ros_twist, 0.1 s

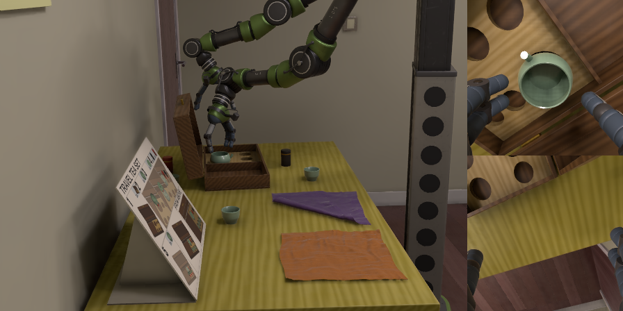R 663 -164 187, 0 0 -100, 100 0 0, 126, tips 0 -75 146, 12 74 147, -12 74 147. L 590 41 85, 0 0 -100, 46 89 0, 75, tips 0 47 145, 12 -45 147, -12 -45 147. Base. Camera 38 1962 619, 24 -93 -27, -97 -24 -3

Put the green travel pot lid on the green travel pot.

right_twist: {linear: {x: 0.000, y: 0.000, z: 0.000}, angular: {x: 0.00, y: 0.00, z: 0.00}}
right_gripper: {position: 0.126}
right_thumb: {thumb_x: 0.000, thumb_y: 0.000, thumb_z: 0.000}
right_index: {index_x: 0.000, index_y: 0.000, index_z: 0.000}
right_middle: {middle_x: 0.000, middle_y: 0.000, middle_z: 0.000}
left_twist: {linear: {x: 0.000, y: 0.000, z: 0.000}, angular: {x: 0.00, y: 0.00, z: 0.00}}
left_gripper: {position: 0.075}
left_thumb: {thumb_x: 0.000, thumb_y: 0.000, thumb_z: 0.000}
left_index: {index_x: 0.000, index_y: 0.000, index_z: 0.000}
left_middle: {middle_x: 0.000, middle_y: 0.000, middle_z: 0.000}
cmd_vel: {linear: {x: 0.000, y: 0.000}, angular: {z: 0.00}}
